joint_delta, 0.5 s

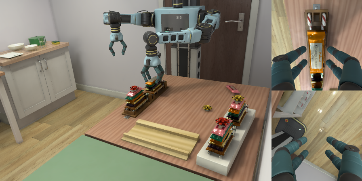R joints 103 68 -93 117 -82 96 -79, 418 -272 170, 0 1 -100, 61 -79 -1, 44, tips 19 -30 131, 19 31 132, -19 29 131, -19 -29 131. L joints 82 10 -78 56 -103 94 133, 581 63 90, 0 0 -100, 3 100 0, 48, tips 18 32 131, 19 -32 131, -19 -32 131, -19 32 131. Torso joints 643. Base. Camera 1586 605 544, -76 -50 -41, -52 85 -8

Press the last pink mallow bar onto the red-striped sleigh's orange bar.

R500499500501500501502499t500500500i500500500m500500500r500500500 L501655528700527550584499t500500500i500499500m500500500r500500500 B500500500
